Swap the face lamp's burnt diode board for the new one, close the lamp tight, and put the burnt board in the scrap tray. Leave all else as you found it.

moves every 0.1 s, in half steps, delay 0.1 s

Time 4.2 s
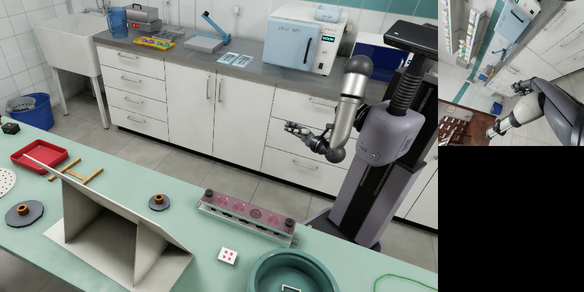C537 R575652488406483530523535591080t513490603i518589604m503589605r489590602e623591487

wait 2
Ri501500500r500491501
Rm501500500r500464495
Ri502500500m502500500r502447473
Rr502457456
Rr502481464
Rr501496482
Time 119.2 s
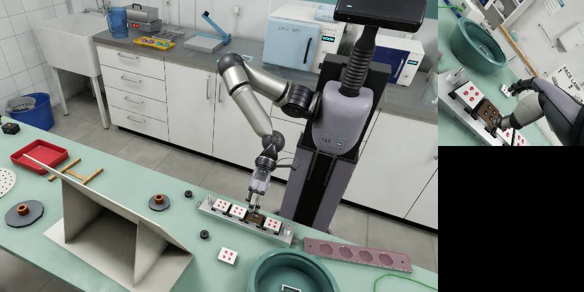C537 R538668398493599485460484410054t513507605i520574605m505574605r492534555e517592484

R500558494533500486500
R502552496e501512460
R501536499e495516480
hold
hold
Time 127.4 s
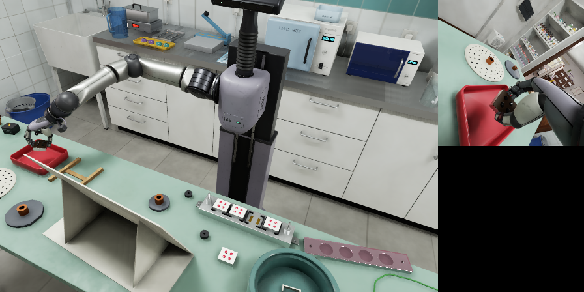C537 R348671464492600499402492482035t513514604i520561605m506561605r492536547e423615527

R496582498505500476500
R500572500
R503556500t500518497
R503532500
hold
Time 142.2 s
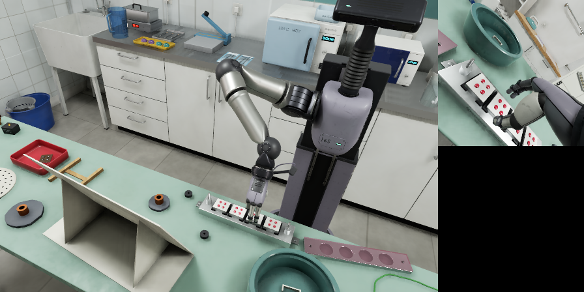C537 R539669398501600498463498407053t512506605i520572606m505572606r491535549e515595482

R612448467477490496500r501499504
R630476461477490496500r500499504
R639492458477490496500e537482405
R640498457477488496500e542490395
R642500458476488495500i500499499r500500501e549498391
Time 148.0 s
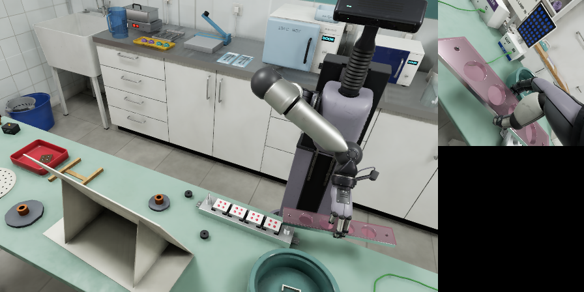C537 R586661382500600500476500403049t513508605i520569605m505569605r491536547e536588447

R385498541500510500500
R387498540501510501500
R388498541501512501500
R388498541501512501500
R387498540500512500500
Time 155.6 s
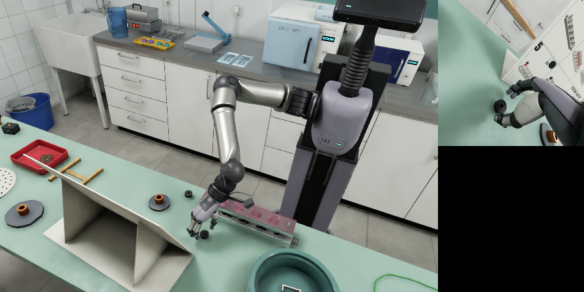C537 R499683386500600500421500439038t513515604i520565605m505567605r492534554e513608470

Rt500497500i500501500m500499500r500500501
Ri500502500
Rm500501500
hold
hold
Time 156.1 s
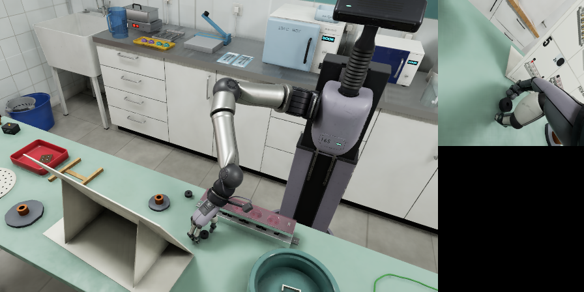C537 R499685386500600500421500439040t513513604i520566605m505565605r492534555e513608469

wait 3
R501496501t500509500i500492500m500492500
R501496501500502500500t500512500i500488500m500489500
Rt500512500i500488500m500488500
R500498500500500500500i500495500m500495500
Rt500503499i499500499m500499499
R500494500t501509497i499498499m500498498r500500498
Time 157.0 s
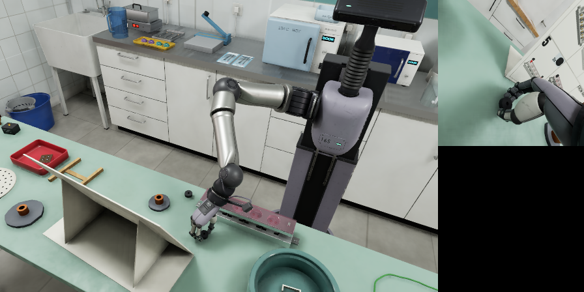C537 R499684386500600500421500439021t513522605i520556605m505556605r492534555e513608470

R501474501t501513496i499495498m500495497
R503446500t501511497r500500497
R504416502t500511497i499492498m500492498
R507398502500498500500t500507498i500495499m500495499r500500498
R523394501500490500500r500500498
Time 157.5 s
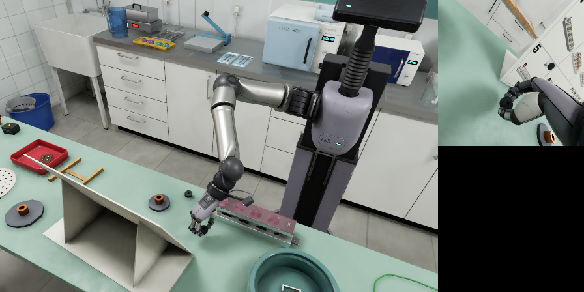C537 R499674386500600500421500439019t513523604i520555605m506556605r492534552e513604472

R545402502500480500500i499496499r500500498
R579432503500464500500r500500498
R610462504500450500500
R630484505500438500500r500501498e498498518
R639494505500434500500
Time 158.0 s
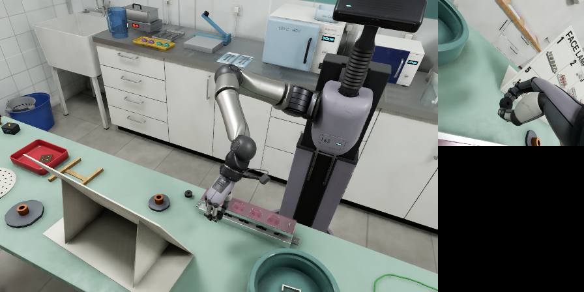C537 R514661387500600500438500422020t513523604i520555605m506556605r492534549e514600478

R640498506500434500500t501510498m499495498r500501498
R641498505500434500500t501511497i500495499m499494498r500501499
R643498507500434500500t501513497r500501499
R641498505500432500500
R639500505500434500500i499494499m500493498
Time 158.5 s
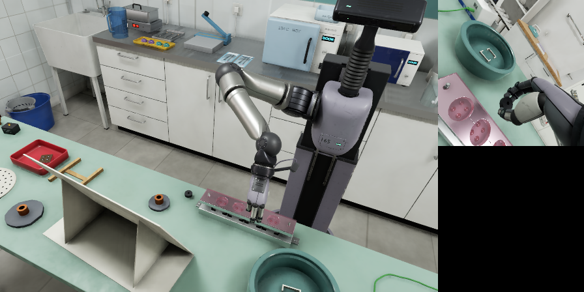C537 R542661387499600500479500402019t513524604i520555605m505556605r492536547e515598476

R631504506501438499500
R603514505501452499500
R569526504500468497500e504510472
R537524501
Rt500508498i499496499m500495498
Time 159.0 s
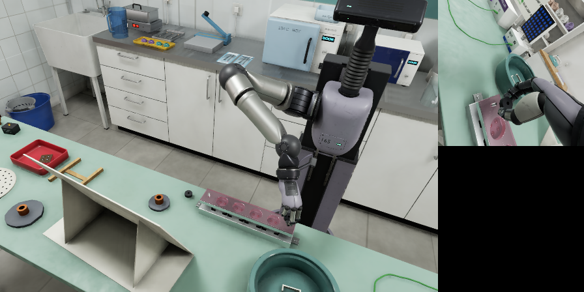C537 R561664388500600500510500401019t513523604i520555605m505555605r492536547e517597470

R506506500
R503502500500498500500
R503500500
hold
hold
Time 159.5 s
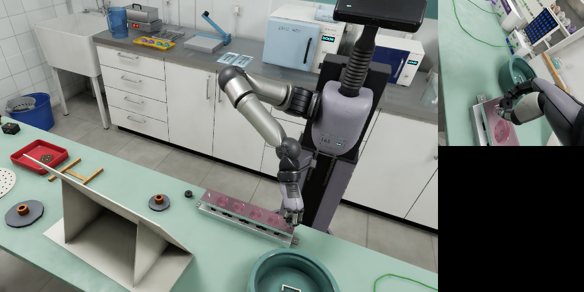C537 R561665388500600500512500401019t513523604i520555605m505555605r492536547e517598469

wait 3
R501500501
R501504501
R501508501
R503512500
R503514500
R503514500
Rt501510498
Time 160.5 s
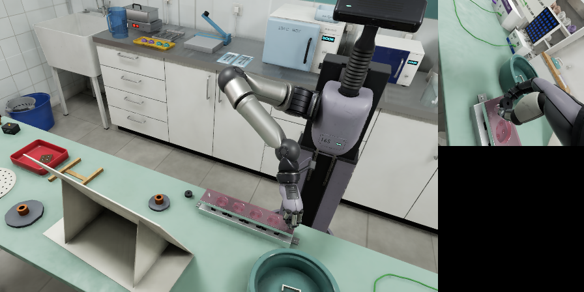C537 R561667388500600500512500401019t512523604i520555605m505555605r492536547e517599469

Rt501511497i500495498m500494498
Rt501513497m500493498
Ri499494499
Ri499495499
Rt502513497
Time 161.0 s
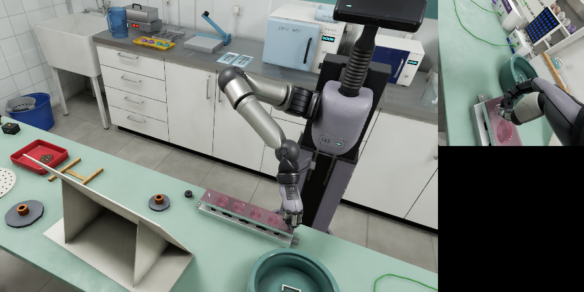C537 R561667388500600500512500401019t512523604i520554605m505555605r492536547e517599469

R503506500
R503500500
R503494500
R503488500
R503488500
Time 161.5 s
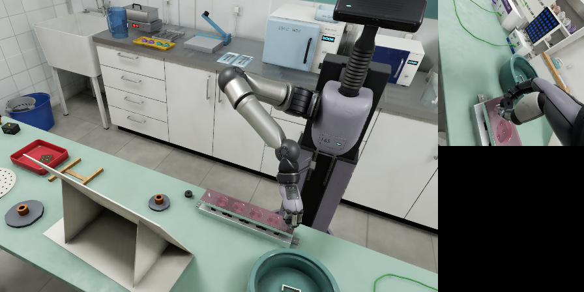C537 R561667388500600500511500401019t513523604i520554605m505555605r492536547e517598469

Rt501509498i499496499m500495498
hold
hold
hold
hold
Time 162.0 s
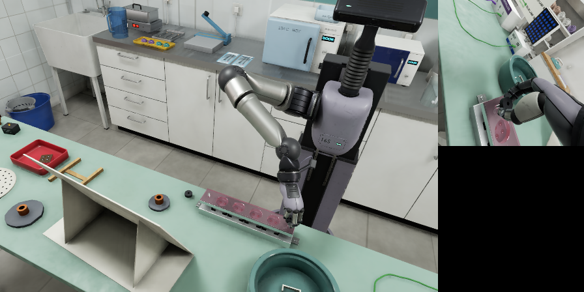C537 R561665388500600500512500401019t513523605i520555605m505555605r492536547e517598469

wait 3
R503502500
R504506502
R504512502
R504514502
R503514500
hold
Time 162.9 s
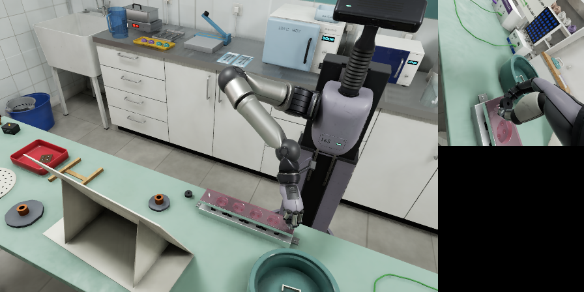C537 R561667388500600500512500401019t513523605i520555605m505555605r492536547e517599469

hold
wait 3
R501500499
hold
hold
R503500497501544501500e505502482
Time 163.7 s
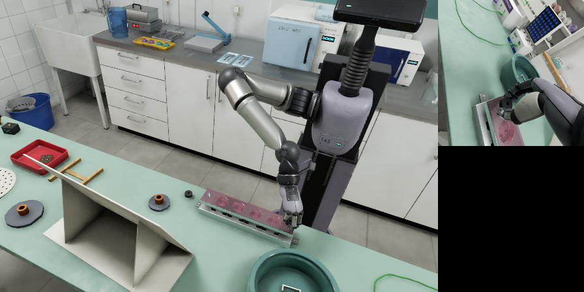C537 R561668388500600500512500401019t513523605i520555605m505555605r492536547e517599469

R502500496501588501500t500511497
R502500496500626500500t500510497i500497499
R500498494499640501500i500496499e558478410
R500498494497644503500t500512496m500495498
R500498494497644503500t501514496i499496499m500494498
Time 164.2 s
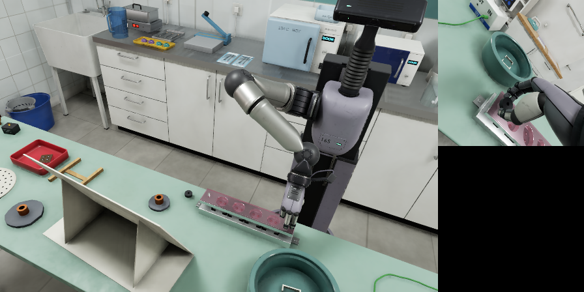C537 R561668388501600501441502419019t512522604i520553605m505555605r492536547e524596456

R500498497497644503500t502515496
R500498497499644501500
R499498499499644501500
R500500500501644501500t504515496e569518433
R500500500501644501500e570510443
